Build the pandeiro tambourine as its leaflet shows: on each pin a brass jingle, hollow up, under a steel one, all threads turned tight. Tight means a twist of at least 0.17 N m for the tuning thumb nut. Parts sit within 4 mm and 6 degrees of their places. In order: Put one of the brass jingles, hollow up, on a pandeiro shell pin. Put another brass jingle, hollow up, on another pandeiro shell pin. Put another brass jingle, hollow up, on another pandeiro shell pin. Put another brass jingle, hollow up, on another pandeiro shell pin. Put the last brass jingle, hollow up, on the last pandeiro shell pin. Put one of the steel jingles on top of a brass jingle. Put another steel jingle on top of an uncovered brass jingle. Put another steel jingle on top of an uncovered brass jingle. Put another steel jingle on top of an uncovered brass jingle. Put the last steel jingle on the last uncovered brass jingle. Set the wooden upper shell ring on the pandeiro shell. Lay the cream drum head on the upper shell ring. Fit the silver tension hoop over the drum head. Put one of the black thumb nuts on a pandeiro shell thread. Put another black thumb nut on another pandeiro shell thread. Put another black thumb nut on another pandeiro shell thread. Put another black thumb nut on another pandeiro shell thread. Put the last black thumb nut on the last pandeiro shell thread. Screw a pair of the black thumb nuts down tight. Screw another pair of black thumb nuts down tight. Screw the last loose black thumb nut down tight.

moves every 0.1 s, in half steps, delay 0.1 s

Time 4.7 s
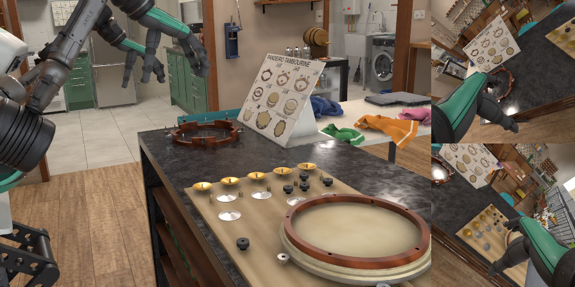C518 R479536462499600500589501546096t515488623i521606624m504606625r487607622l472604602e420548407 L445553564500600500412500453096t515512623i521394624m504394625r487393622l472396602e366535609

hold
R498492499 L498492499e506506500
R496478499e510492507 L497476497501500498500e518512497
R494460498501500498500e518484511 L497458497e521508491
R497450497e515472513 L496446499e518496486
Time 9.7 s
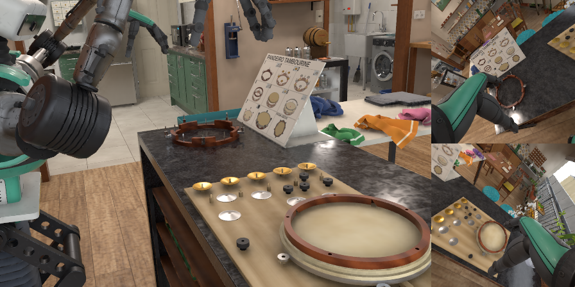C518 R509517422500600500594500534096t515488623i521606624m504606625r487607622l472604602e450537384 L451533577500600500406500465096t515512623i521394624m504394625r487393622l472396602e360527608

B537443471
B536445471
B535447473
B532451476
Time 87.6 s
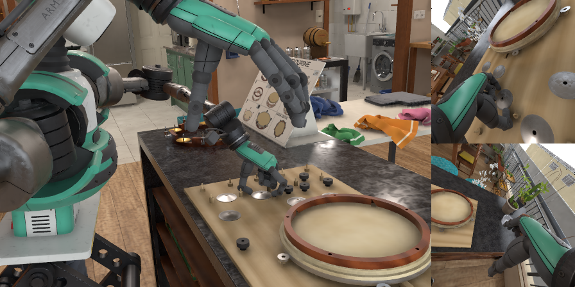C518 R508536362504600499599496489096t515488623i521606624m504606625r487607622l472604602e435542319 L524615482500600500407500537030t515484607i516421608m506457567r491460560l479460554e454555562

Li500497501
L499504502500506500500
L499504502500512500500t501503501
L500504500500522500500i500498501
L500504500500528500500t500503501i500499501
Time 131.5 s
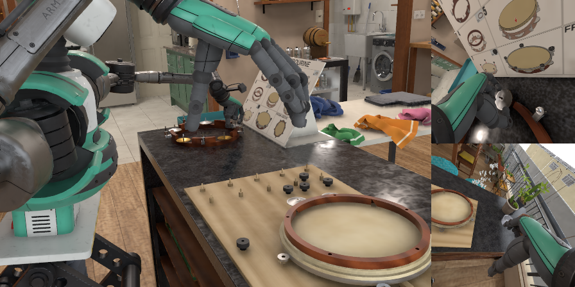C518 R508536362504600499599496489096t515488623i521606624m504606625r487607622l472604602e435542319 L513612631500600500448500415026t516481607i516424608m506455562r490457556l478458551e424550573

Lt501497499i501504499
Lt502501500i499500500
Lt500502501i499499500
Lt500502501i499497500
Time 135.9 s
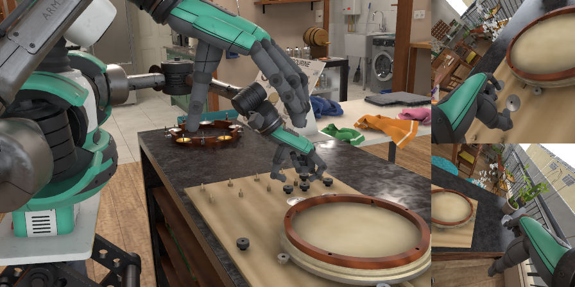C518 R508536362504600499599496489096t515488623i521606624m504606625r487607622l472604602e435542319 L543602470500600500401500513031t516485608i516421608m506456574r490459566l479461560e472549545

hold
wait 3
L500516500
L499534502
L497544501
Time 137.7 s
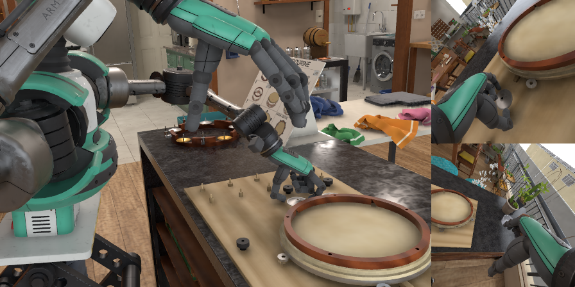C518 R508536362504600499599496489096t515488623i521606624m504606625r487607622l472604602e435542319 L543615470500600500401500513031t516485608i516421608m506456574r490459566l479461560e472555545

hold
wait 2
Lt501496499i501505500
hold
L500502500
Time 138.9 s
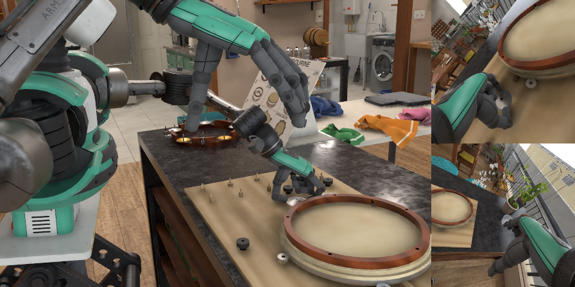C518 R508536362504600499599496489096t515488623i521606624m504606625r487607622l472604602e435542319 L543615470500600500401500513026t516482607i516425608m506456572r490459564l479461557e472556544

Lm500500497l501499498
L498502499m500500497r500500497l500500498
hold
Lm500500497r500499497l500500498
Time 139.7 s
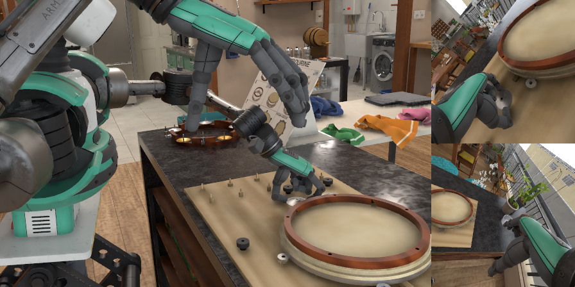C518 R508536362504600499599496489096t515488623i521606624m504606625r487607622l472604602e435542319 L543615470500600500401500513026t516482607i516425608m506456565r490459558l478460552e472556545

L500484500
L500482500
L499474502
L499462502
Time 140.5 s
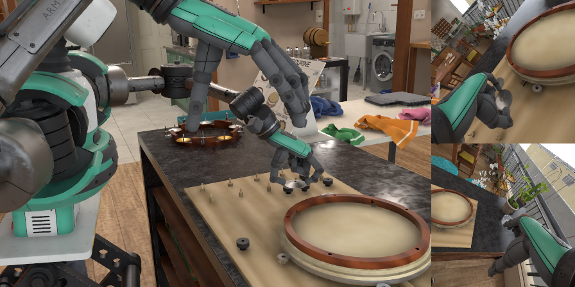C518 R508536362504600499599496489096t515488623i521606624m504606625r487607622l472604602e435542319 L542603472500600500400500509027t517482607i517425608m506455563r490458556l478459551e471551547

L460470581500476500500e450480553
L451486601500472500500e434490560
L446494612500470500500e418494565
L444500615501470503500
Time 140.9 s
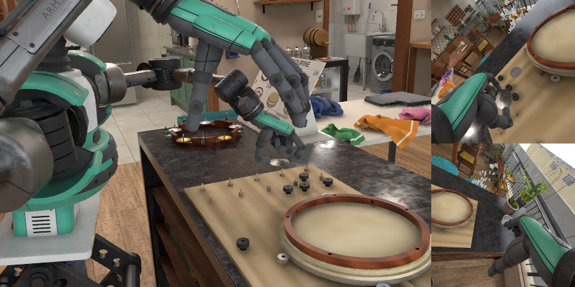C518 R508535362504600500599496489096t515488623i521606624m504606625r487607622l472604602e435542319 L534595488501600500400501491027t517482607i517425608m506455563r490458556l478459551e461547557

L447498614501470503500
L445500613501470503500
L445498613502470501500
L447498614502470501500
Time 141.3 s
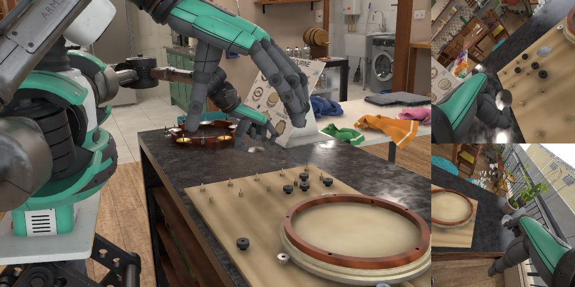C518 R508536362504600499599496489096t515488623i521606624m504606625r487607622l472604602e435542319 L522595512501600500405501469027t517482607i517425608m506455563r490458556l478459551e441547569

L444500615499470502500
L442500614499470502500
L439498611502470501500
L439498608502468501500
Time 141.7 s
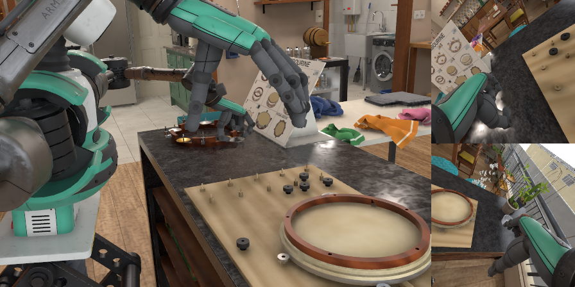C518 R508536362504600499599496489096t515488623i521606624m504606625r487607622l472604602e435542319 L510595537501600500414500449027t517482607i517425608m506455563r490458556l478459551e418547574

L435500606502470501500e403500492
L433500605502470501500e406504485
L430500603500472500500e408506477
L425500599499472502500e413504472
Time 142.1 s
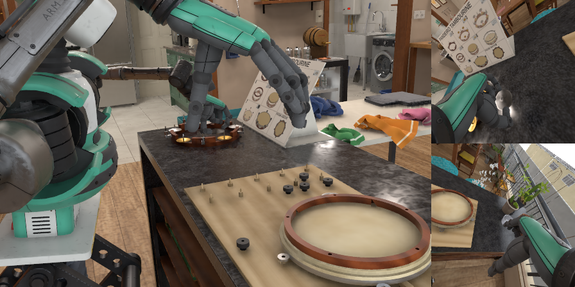C518 R508536362504600499599496489096t515488623i521606624m504606625r487607622l472604602e436543319 L495595560501600500428501430027t517482607i517425608m506455563r490458556l478459551e396547572

L422502597499470502500
L422504597502470501500
L425506596502470501500
L428508593502472501500
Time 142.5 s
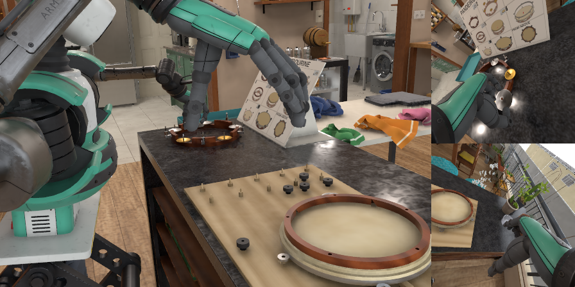C518 R508536362504600499599496489096t515488623i521606624m504606625r487607622l472604602e435542319 L478595581501600500445500417027t517482607i517425608m506455563r490458556l478459551e379547565

L443510578500476500500t500488496i502512496r500499499l500499499e468504479
L461508556500484500500e486506488
L480506533502490501500e491504495
L493502512502496501500
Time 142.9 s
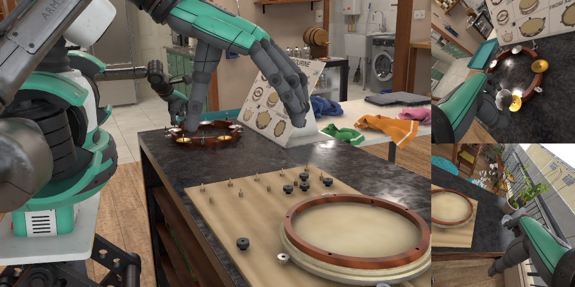C518 R508536362504600499599496489096t515488623i521606624m504606625r487607622l472604602e435543319 L466597598500600500460500408026t517481607i517425608m506455563r490457556l478458551e371548560

hold
hold
L500500500
hold
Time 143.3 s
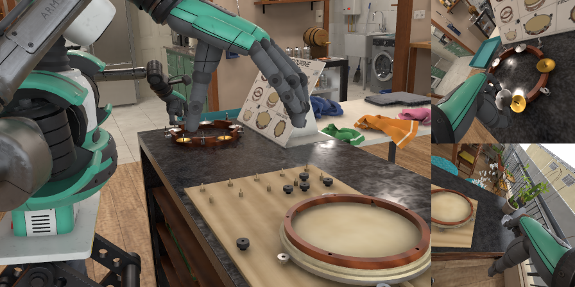C518 R508536362504600499599496489096t515488623i521606624m504606625r487607622l472604602e435542319 L465598600500600500462500408026t517481607i517424608m506455563r490457555l478458550e371548560

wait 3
L506518494
L510538489
L510546489
L506542494
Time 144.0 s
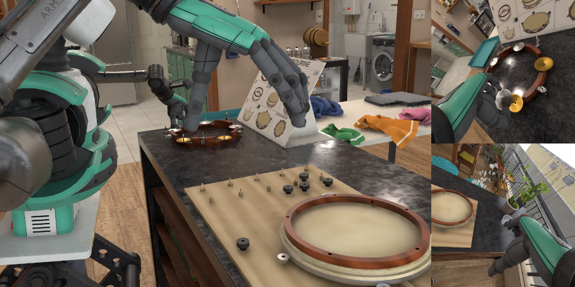C518 R508536362504600499599496489096t515488623i521606624m504606625r487607622l472604602e435542319 L466602599500600500462500408026t517481607i517424608m506455563r490457555l478458550e372547561

L502532496
L501522498
L500520500
L500520500
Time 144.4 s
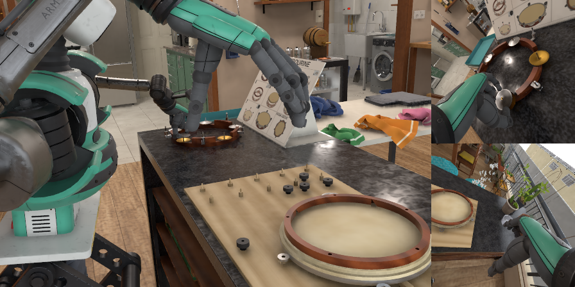C518 R508536362504600499599496489096t515488623i521606624m504606625r487607622l472604602e435542319 L467609598500600501462500408026t517481607i517424608m506455563r490457555l478458550e373547562

L500514500
hold
hold
hold
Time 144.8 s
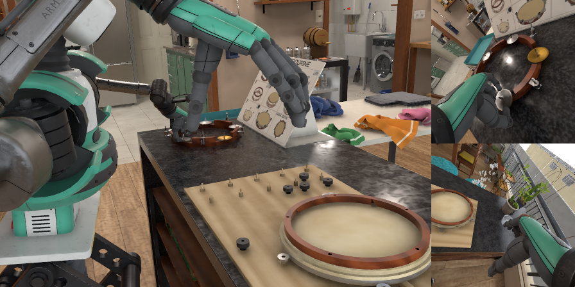C518 R508536362504600499599496489096t515488623i521606624m504606625r487607622l472604602e435542319 L467612598500600501462501408026t517481607i517424608m506455563r490457555l478458550e374547562

Lt499494498i500507498
Lt501500500i500501500
Lt499501500i500499500
Lt499502501i500498500
Lt500503501i500496500m500500501r500501501l500500501
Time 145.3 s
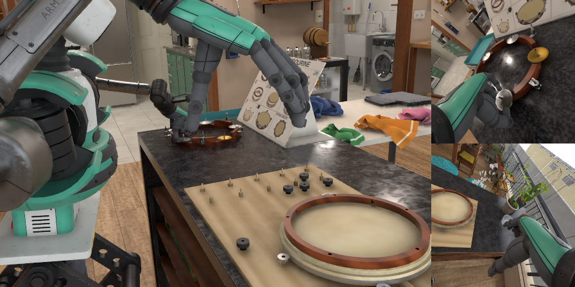C518 R508536362504600499599496489096t515488623i521606624m504606625r487607622l472604602e435542319 L467612598500600501462501408027t517482607i517424608m506455563r490457555l478458550e374547562

Lt500503501m500501505r500502504l500502504
Lt500502500i500499500m500502507r500503505l501502506
Li499500500m500501508r500501506l501501503
Lm500500506l501502503
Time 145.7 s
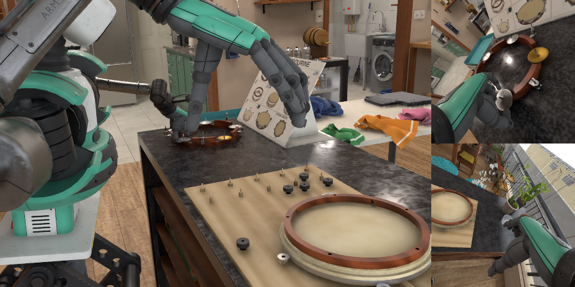C518 R508536362504600499599496489096t515488623i521606624m504606625r487607622l472604602e435542319 L467612598500600501462501408031t516485608i517421608m506457569r490460560l478460555e374547562

Lr500500502l501501503
L501488498m500500502r500500502
L504468497500502500500r500500502l500500502
L509448491500508500500r500500502e491506495
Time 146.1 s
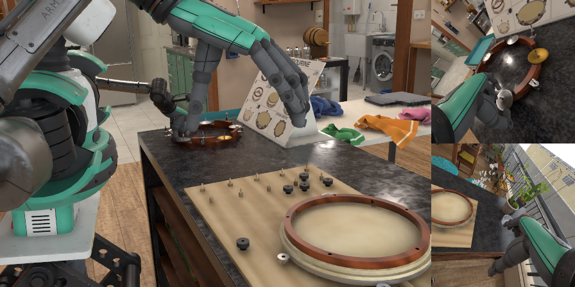C518 R508536362504600499599496489096t515488623i521606624m504606625r487607622l472604602e435542319 L467610598500600501461501408031t516485608i516421608m506457574r490460564l479461558e374547562

L516436479500514500500r500500502l500500501
L531440458500518500500
L551456434500524500500
L567474416500528500500
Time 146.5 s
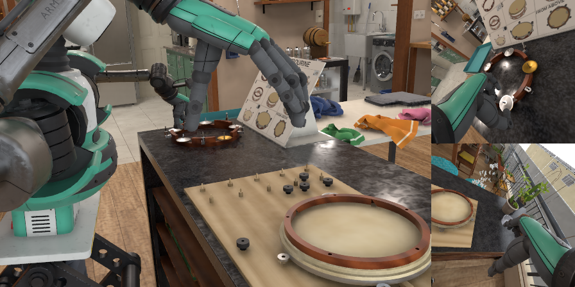C518 R508535362504600499599495489096t515488623i521606624m504606625r487607622l472604602e435542319 L472598591500600501451501413031t516485608i516421608m506457574r490460566l479461559e374547562

L575490404499528502500
L579498397499528502500e573506536
L580500395500528500500
L580500395500528500500
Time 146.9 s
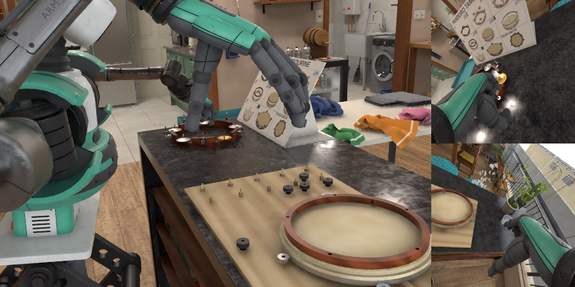C518 R508536362504600499599496489096t515488623i521606624m504606625r487607622l472604602e435542319 L488596570500600501434500425031t516485608i516421608m506457574r490460566l479461559e386547568

L580500395498530499500
L580500395498528499500
L580500395498528499500
L582498396500528500500
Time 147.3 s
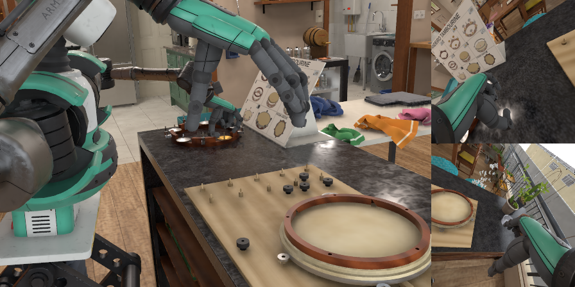C518 R508536362504600499599495489096t515488623i521606624m504606625r487607622l472604602e435542319 L506596547500600500420500440031t516485608i516421608m506457574r490460566l479461559e408547574

L580498395500528500500
L580500395499528497500e610496479
L579500397499530497500e607492468
L579498397500530500500e605496460
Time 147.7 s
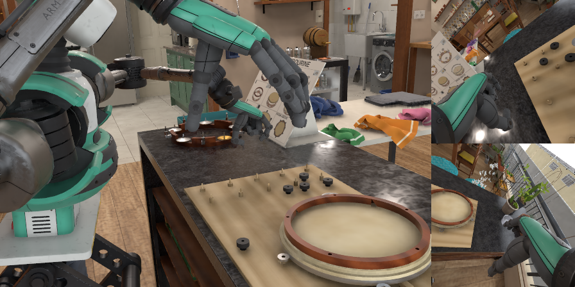C518 R508536362504600499599496489096t515488623i521606624m504606625r487607622l472604602e435542319 L524596525500600500409500459031t516485608i516421608m506457574r490460566l479461559e434547571

L580498395498528499500e600500451
L582500396499528497500e595500444
L581500398499528497500e591500435
L580502400498528499500e581504432
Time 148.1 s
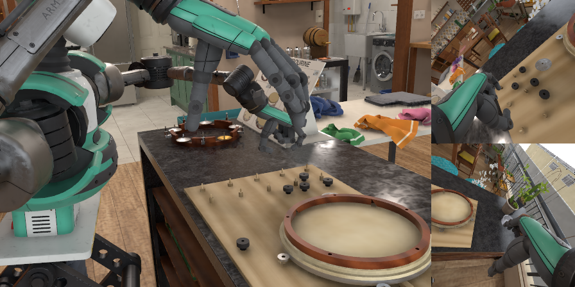C518 R508536362504600499599496489096t515488623i521606624m504606625r487607622l472604602e435542319 L542596502499600501402499479031t516485608i516421608m506457574r490460566l479461559e456546561

L579502402499528497500e572504427
L569510412499526497500e563508427
L559518427499522497500e546512438
L545524445499516497500e533514450
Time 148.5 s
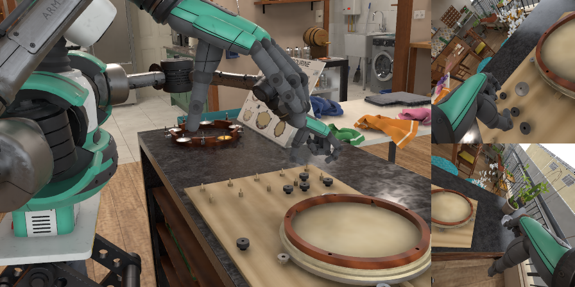C518 R508536362504600499599496489096t515488623i521606624m504606625r487607622l472604602e435542319 L558598482499600500400499499031t516485608i516421608m506457574r490460566l479461559e473547545

L535524460499512497500
L523520478499508497500
L510510494
L502502501
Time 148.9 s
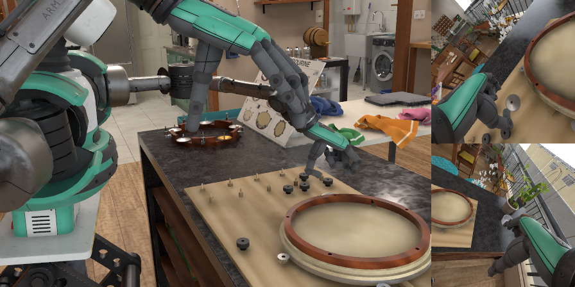C518 R508536362504600499599496489096t515488623i521606624m504606625r487607622l472604602e435542319 L564602474500600500400500508031t516485608i516421608m506457574r490460566l479461559e479550535

hold
hold
hold
hold
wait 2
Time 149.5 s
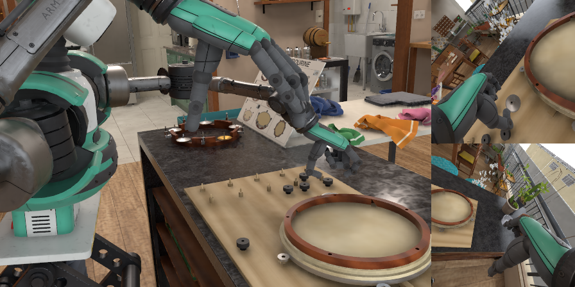C518 R508536362504600499599496489096t515488623i521606624m504606625r487607622l472604602e435542319 L564602474500600500400500507031t516485608i516421608m506457574r490460566l479461559e479550535

L500516500
L500534500
L499544502500502500500
L499542502
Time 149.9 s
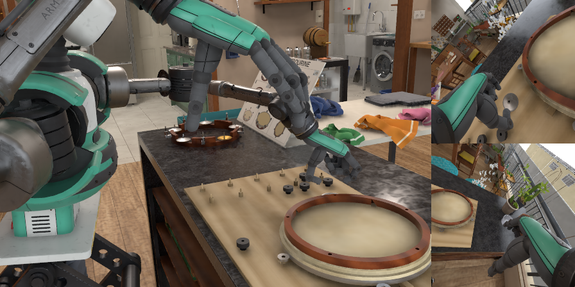C518 R508536362504600499599496489096t515488623i521606624m504606625r487607622l472604602e435542319 L564607474500600500400500508031t516485608i516421608m506457574r490460566l479461559e479552535

L499538502
L500530500
hold
L500504500
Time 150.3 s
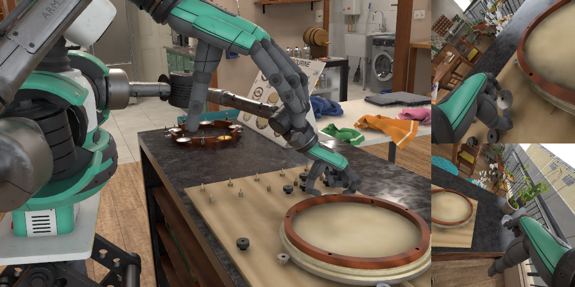C518 R508536362504600499599496489096t515488623i521606624m504606625r487607622l472604602e435542319 L564615474500600500400500508031t516485608i516421608m506457574r490460566l479461559e478556535

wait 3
L500502500
hold
L500504500
hold
Lt499500500
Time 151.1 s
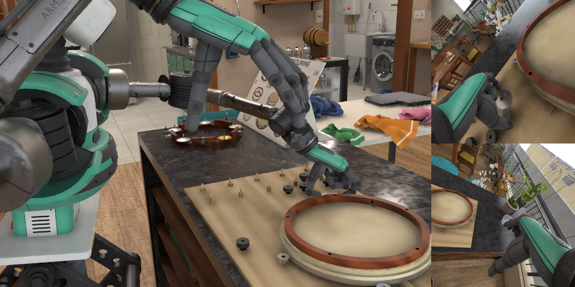C518 R508536362504600499599496489096t515488623i521606624m504606625r487607622l472604602e435542319 L564615474500600500400500508031t516485607i516421608m506457574r490460566l479461559e478557535

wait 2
Lt501495499i501505499
hold
L499504502
Lt500498500i500501500
Lt500496499i501504499m500500499r500500499
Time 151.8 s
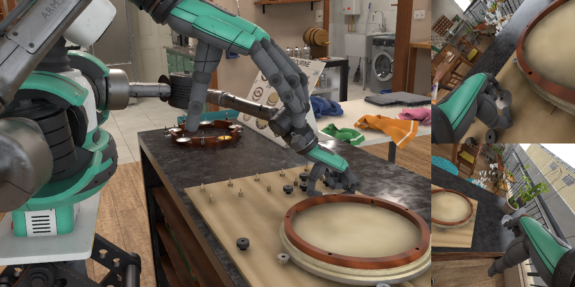C518 R508536362504600499599496489096t515488623i521606624m504606625r487607622l472604602e435542319 L564615474500600500400500508026t517482607i517424607m506457574r490460566l479461559e478557535

Lt500492498i501509497m500500497r500500497l500500498
L500504500t500489497i501512496l501500497
Lm500500497r500500497
Lm500500497r500500497l501499497
Lt500489497i502512496m500500497
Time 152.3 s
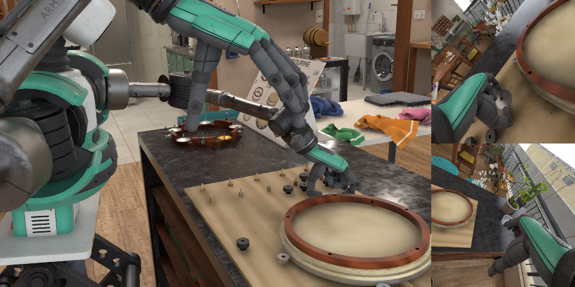C518 R508536362504600499599495489096t515488623i521606624m504606625r487607622l472604602e435542319 L564615474500600500400500508026t517481607i516424607m506457570r491460562l479461557e478557535

Lm500500497r499500497l500500498
Lm500500497r499500497l500500498
hold
L500496500m500500497r500499498l500499498
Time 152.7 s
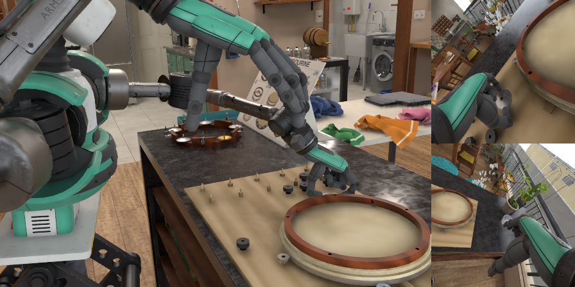C518 R508536362504600499599496489096t515488623i521606624m504606625r487607622l472604602e435542319 L564615474500600500400500508026t517481607i516424607m506457566r490460559l479460554e478557535

L500492500
L500486500
L500480500m500499498r500499499l500499499
L499470502500498500500
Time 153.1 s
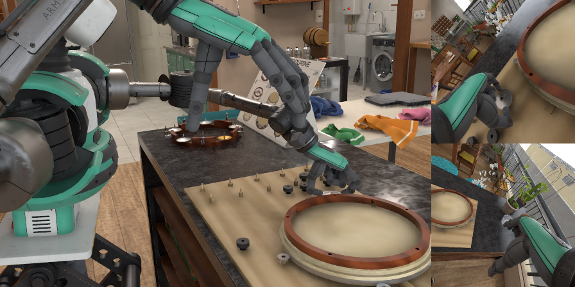C518 R508536362504600499599496489096t515488623i521606624m504606625r487607622l472604602e435542319 L564614474500600500400500508026t517481607i516424607m506457564r490459557l478459552e478556535

L498460504
L494448511500494500500m500499500r500499499
L489440521500486500500
L481444540500478500500
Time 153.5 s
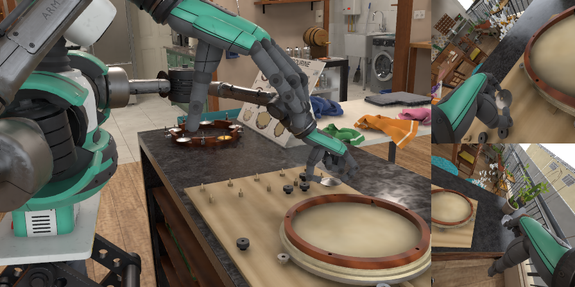C518 R508536362504600499599496489096t515488623i521606624m504606625r487607622l472604602e435542319 L563604476500600500400500504027t517481607i516424607m506455563r490458556l478459551e478553536

L471460559501474503500e478474538
L460476581501470503500e463480553
L450490598500466500500e450490564
L444496611500462500500e439496569
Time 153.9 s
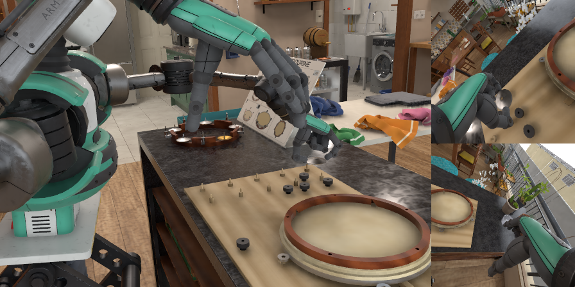C518 R508536362504600500599496489096t515488623i521606624m504606625r487607622l472604602e435542319 L556596490500600500401500484027t517481607i516424607m506455563r490458556l478459551e473548545

L441502616501462503500e434498565
L441500616501462503500e430498560
L441502616501462503500e428498555
L442502614501464503500e427500548
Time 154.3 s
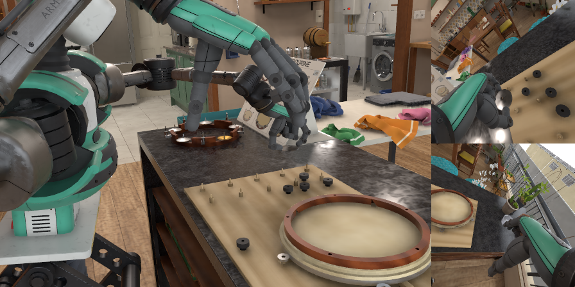C518 R508536362504600499599496489096t515488623i521606624m504606625r487607622l472604602e435542319 L543596514501600500410500457027t517481607i516424607m506455563r490458556l478459551e458548559

L442500614499464502500e427498540
L441500616499462502500
L441502616501462503500
L441500616502462501500
